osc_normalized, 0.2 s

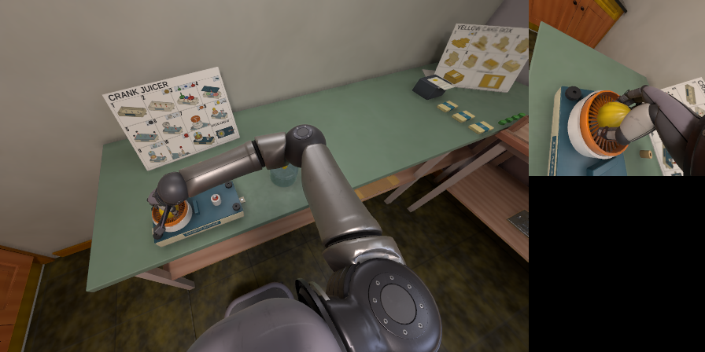R 452 151 104, 2 1 -100, 71 71 2, 43, tips 14 12 104, 17 67 105, 3 67 105, -10 61 102. Base. Head -22 55. Camera 113 -30 633, 54 -21 -82, -37 -93 0

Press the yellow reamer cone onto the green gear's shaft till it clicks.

[-0.002, 0.002, 0.062, 0.000, 0.000, 0.000, 0.30, -0.008, -0.112, 0.058, 0.003, 0.068, 0.021, -0.002, 0.045, 0.012, -0.005, 0.013, 0.003, 0.000, 0.000, 0.000, 0.000, 0.000]
